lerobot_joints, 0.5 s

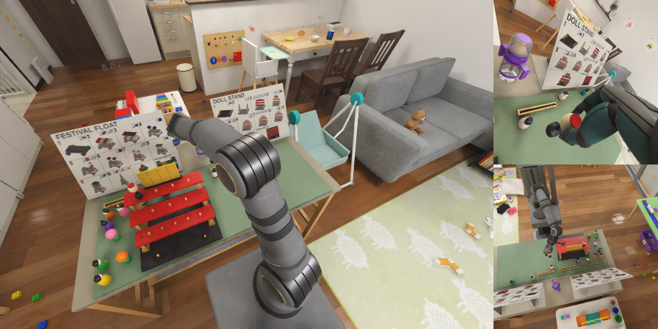R joints -17 25 -2 90 -40 61 92, 548 29 218, 0 0 -100, 53 -85 0, 14, tips 13 20 105, 13 56 105, 5 37 54. Torso joints 508. Base. Camera 11 126 728, 60 -28 -74, -42 -91 0
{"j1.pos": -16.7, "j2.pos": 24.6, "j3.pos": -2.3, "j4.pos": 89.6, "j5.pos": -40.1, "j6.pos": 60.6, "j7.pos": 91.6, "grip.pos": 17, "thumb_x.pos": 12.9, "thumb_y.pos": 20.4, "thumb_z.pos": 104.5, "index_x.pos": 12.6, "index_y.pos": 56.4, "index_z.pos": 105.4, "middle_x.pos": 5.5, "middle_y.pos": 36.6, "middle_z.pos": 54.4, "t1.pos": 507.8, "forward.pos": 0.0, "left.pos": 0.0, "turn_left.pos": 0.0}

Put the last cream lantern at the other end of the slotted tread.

{"j1.pos": -29.5, "j2.pos": 26.3, "j3.pos": 1.1, "j4.pos": 82.5, "j5.pos": -37.2, "j6.pos": 79.5, "j7.pos": 107.1, "grip.pos": 0, "thumb_x.pos": 11.9, "thumb_y.pos": 27.4, "thumb_z.pos": 102.5, "index_x.pos": 13.6, "index_y.pos": 49.4, "index_z.pos": 103.4, "middle_x.pos": 5.5, "middle_y.pos": 37.6, "middle_z.pos": 54.4, "t1.pos": 507.8, "forward.pos": 0.0, "left.pos": 0.1, "turn_left.pos": 0.0}
